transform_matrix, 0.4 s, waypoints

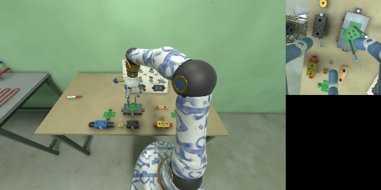R 447 225 247, -14 11 -98, 95 -28 -16, 73, tips 0 -45 147, 38 22 147, -38 22 147. Base. Head 0 48. Camera 18 151 731, 67 0 -74, 0 -100 0
matrix: 0.295 0.946 -0.137 0.447 0.953 -0.281 0.115 0.225 0.070 -0.164 -0.984 0.247; gripper: 0.073; thumb: 0.000 -0.045 0.147; index: 0.038 0.022 0.147; middle: -0.038 0.022 0.147
base: 0.000 0.000 0.000
head: 0.001 0.839

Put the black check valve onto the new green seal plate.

matrix: 0.043 0.980 -0.195 0.384 0.999 -0.039 0.021 0.225 0.013 -0.196 -0.981 0.102; gripper: 0.097; thumb: 0.000 -0.057 0.147; index: 0.049 0.028 0.147; middle: -0.049 0.028 0.147
